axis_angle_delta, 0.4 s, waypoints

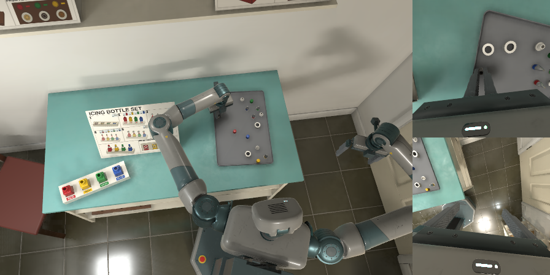R 481 -320 320, 0 0 -100, 0 -100 0, 128. L 645 319 33, 0 0 -100, 63 -78 0, 13. Base. Camera -121 212 1659, 36 8 -93, 27 -96 2

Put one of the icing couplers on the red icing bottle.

right position: 0.0 0.0 0.0; rotation: 0.01 -1.00 0.07 0.1
left position: -5.7 1.9 4.3; rotation: 0.04 0.01 1.00 2.5; gripper: 0.0
base: 0.0 0.0 0.0
